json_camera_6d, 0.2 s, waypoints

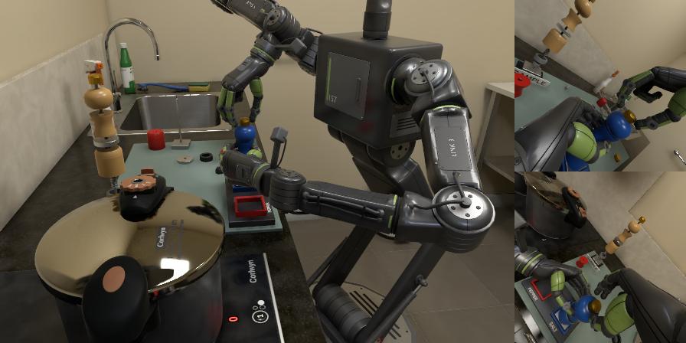R -35 -121 901, -2 89 46, -89 20 -41, 33, tips 14 21 124, 24 69 126, 6 70 125, -10 41 61, -22 39 55. L -32 -54 921, 8 -37 93, 100 4 -7, 25, tips 15 -26 124, 21 -67 125, 3 -66 125, -12 -70 122, -28 -83 110. Base. Camera 487, 0 -90 -44
{"right": {"position": [-0.035, -0.121, 0.901], "rotation": [0.460, 0.420, -0.783, -0.888, 0.200, -0.415], "gripper": 0.033, "thumb": [0.014, 0.021, 0.124], "index": [0.024, 0.069, 0.126], "middle": [0.006, 0.070, 0.125], "ring": [-0.010, 0.041, 0.061], "little": [-0.022, 0.039, 0.055]}, "left": {"position": [-0.032, -0.054, 0.921], "rotation": [0.008, -0.929, -0.370, 0.997, 0.037, -0.070], "gripper": 0.025, "thumb": [0.015, -0.026, 0.124], "index": [0.021, -0.067, 0.125], "middle": [0.003, -0.066, 0.125], "ring": [-0.012, -0.070, 0.122], "little": [-0.028, -0.083, 0.110]}, "base": [0.000, 0.000, 0.000]}

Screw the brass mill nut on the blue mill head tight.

{"right": {"position": [-0.033, -0.121, 0.901], "rotation": [0.818, 0.270, -0.508, -0.575, 0.371, -0.729], "gripper": 0.032, "thumb": [0.015, 0.023, 0.125], "index": [0.024, 0.069, 0.126], "middle": [0.006, 0.070, 0.125], "ring": [-0.010, 0.041, 0.063], "little": [-0.021, 0.039, 0.057]}, "left": {"position": [-0.031, -0.053, 0.921], "rotation": [0.006, -0.930, -0.368, 0.997, 0.035, -0.072], "gripper": 0.010, "thumb": [0.016, -0.054, 0.114], "index": [0.021, -0.050, 0.120], "middle": [0.004, -0.052, 0.119], "ring": [-0.012, -0.066, 0.121], "little": [-0.028, -0.083, 0.110]}, "base": [0.000, 0.000, 0.000]}
